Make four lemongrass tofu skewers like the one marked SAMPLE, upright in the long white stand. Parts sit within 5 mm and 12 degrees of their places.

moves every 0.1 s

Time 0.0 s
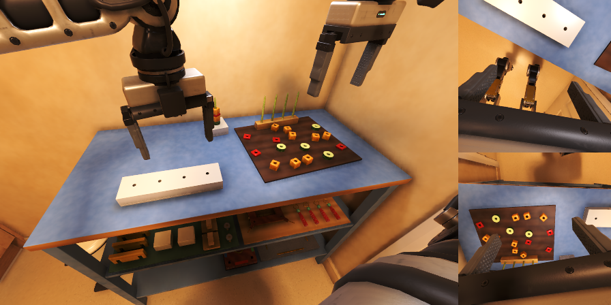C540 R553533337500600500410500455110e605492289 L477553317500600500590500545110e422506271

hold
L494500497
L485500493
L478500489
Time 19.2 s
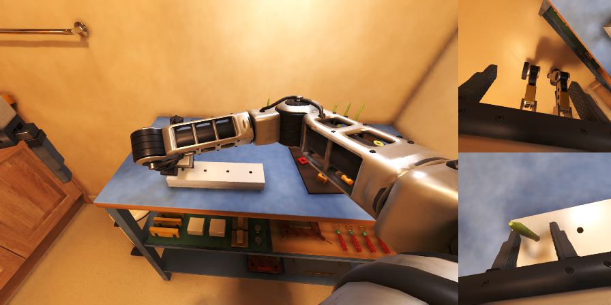C540 R465595349502580560600500496046e535546328 L424553291500600500590500545110e383512233

R500497494
R499491484
R506486476e499487502
R520484473e511476506
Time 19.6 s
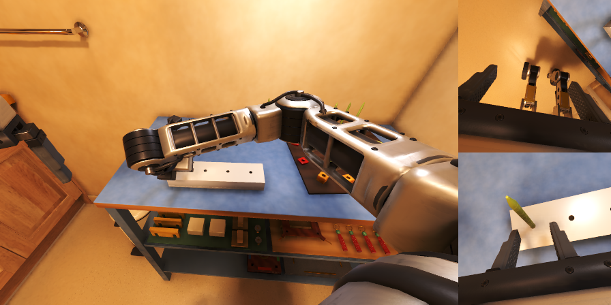C540 R467591341502580561600500496046e535543328 L424553291500600500590500545110e383512233

R535487480e524476507
R546492492e539486506
R552496503e550493503
R553498510
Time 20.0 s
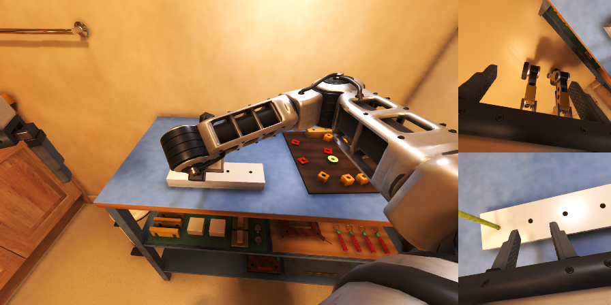C540 R488588339502580561600500496046e551536331 L424553291500600500590500545110e383512233

R552499514
R551500516
R551501517
R551501517
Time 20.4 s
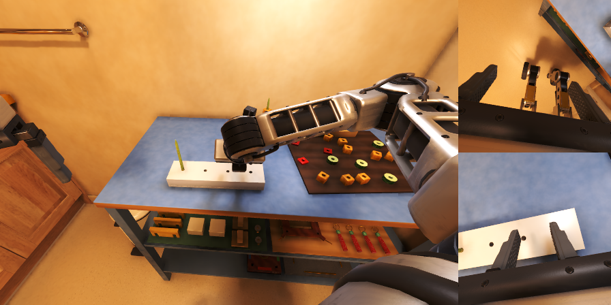C540 R510587346502580560600500496046e577535326 L424553291500600500590500545110e383512233

R550502517
R550502517
R551502515
R551502514501500500500
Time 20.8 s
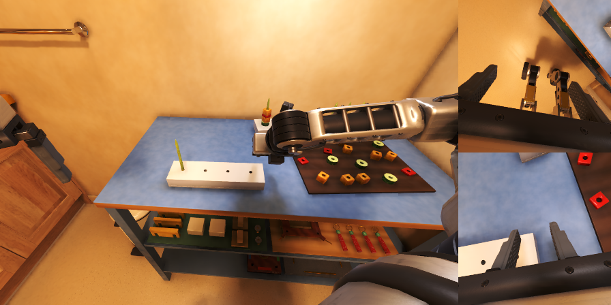C540 R533588353502580560600500496046e600534311 L424553291500600500590500545110e383512233

R551503513
R552504511
R553504509
R552504508
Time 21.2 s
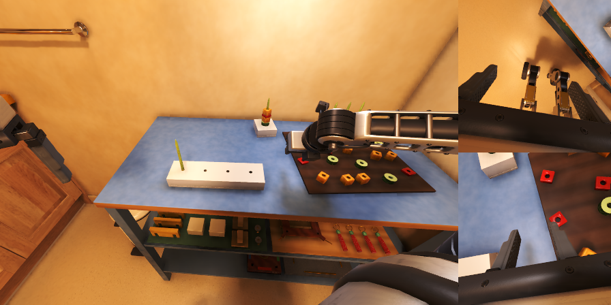C540 R556590358502579561600500496046e616532292 L424553291500600500590500545110e383512233

R552505508
R552505509e514497465
R551506510e509499471
R548507512e506499478
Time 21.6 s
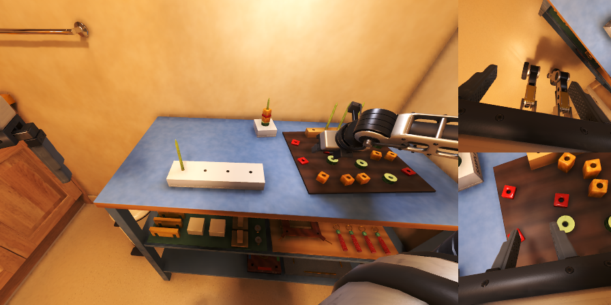C540 R579593362502579561600501496046e622530276 L424553291500600500590500545110e383512233

R541509511501501499500
R530509509
R517507505
R507503502
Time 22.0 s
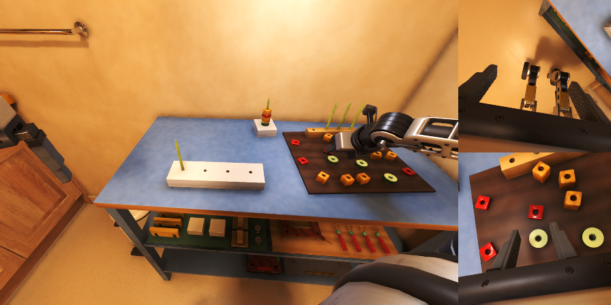C540 R590596365503579562600500496046e623530272 L424553291500600500590500545110e383512233

hold
hold
R499500500
R499505500500500500495
R500514500
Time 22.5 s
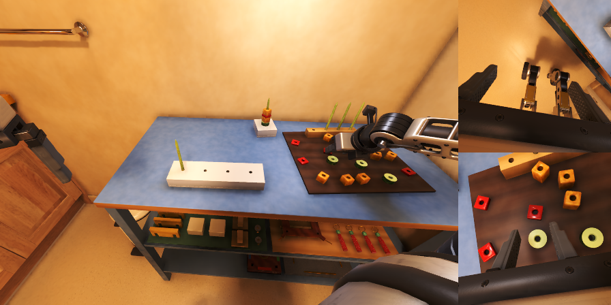C540 R590597365503579562600500495040e623530273 L424553291500600500590500545110e383512233

R500518500
R500518500
R500513500
R500506500
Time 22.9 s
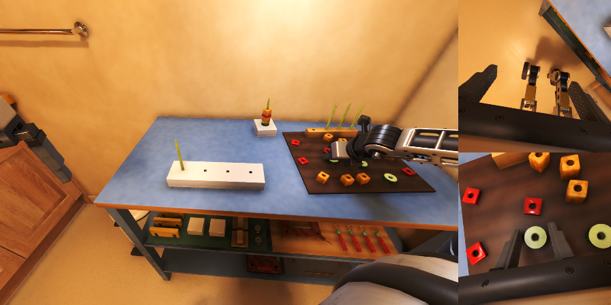C540 R590604366503579562600500495041e622530275 L424553291500600500590500545110e383512233

hold
hold
R500500500499500500497
hold
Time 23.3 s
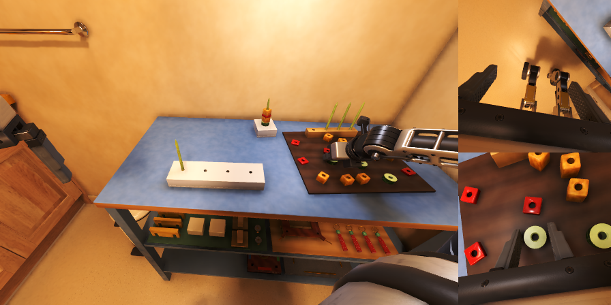C540 R590605366503579561600500495038e622530276 L424553291500600500590500545110e383512233

R500500500500500500496
hold
R500500500500500500497
hold
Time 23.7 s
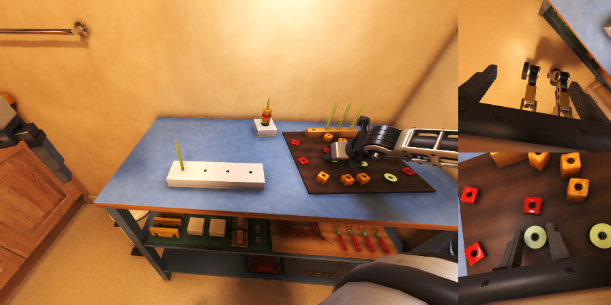C540 R590605366503579561600500495034e622530276 L424553291500600500590500545110e383512233

R499498500
R496489499
R490479499501500500500
R478473498
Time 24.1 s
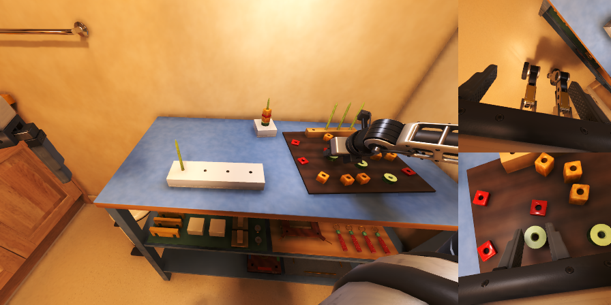C540 R587598365503579562600500495034e622530274 L424553291500600500590500545110e383512233

R466471496
R458474495
R455477495
R453480494
